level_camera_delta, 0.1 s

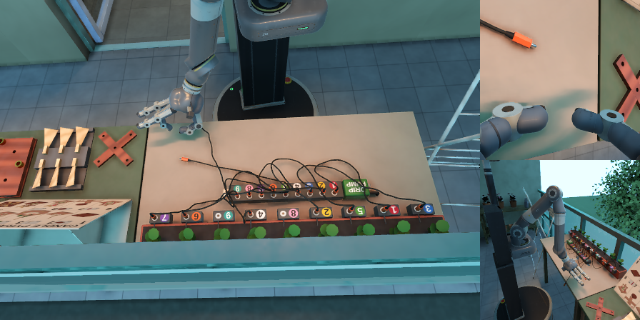R -293 946 554, -46 79 -40, -86 -50 0, 23, tips 0 -24 158, 30 122 160, 0 22 160, -30 125 157. Base. Camera 1009, -6 91 41, 100 7 0

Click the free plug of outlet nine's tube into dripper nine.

R490506531487497491499t500500500i500504497m500500500r500500500 B500500500
